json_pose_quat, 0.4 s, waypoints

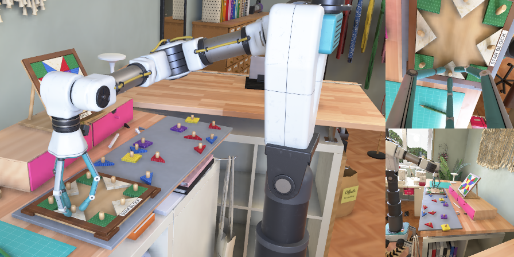R 487 144 38, 0 0 -100, -95 32 0, 27, tips 0 -20 199, 17 10 200, -17 10 199. Base. Camera -98 801 572, 37 -86 -36, -91 -41 4
{"arm": {"position": [0.487, 0.144, 0.038], "rotation": [0.000, 0.583, -0.812, -0.001], "gripper": 0.027, "thumb": [0.000, -0.020, 0.199], "index": [0.017, 0.010, 0.200], "middle": [-0.017, 0.010, 0.199]}, "base": [0.000, 0.000, 0.000]}

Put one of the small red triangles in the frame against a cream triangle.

{"arm": {"position": [0.486, 0.126, 0.072], "rotation": [-0.001, 0.577, -0.817, -0.002], "index": [0.017, 0.010, 0.199], "middle": [-0.016, 0.010, 0.199]}}
